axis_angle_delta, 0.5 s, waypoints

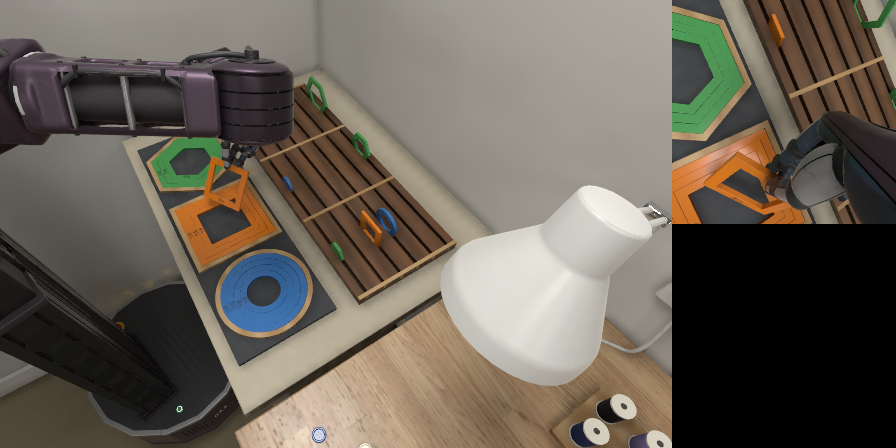R 348 -160 976, -58 -12 -81, 80 13 -59, 2, tips 13 30 105, 20 43 106, 6 46 105, -8 35 47, -18 35 43. Base. Camera 78 -711 1567, 42 40 -82, 68 -73 -1

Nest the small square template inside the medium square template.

position: -3.0 -1.3 -1.9; rotation: -0.03 0.88 0.47 6.2; gripper: 0.0; thumb: 0.4 1.4 -0.5; index: -0.2 -0.4 -0.2; middle: 0.0 -0.4 -0.2; ring: 0.0 0.0 0.0; little: 0.0 0.0 0.0
base: 0.0 0.0 0.0
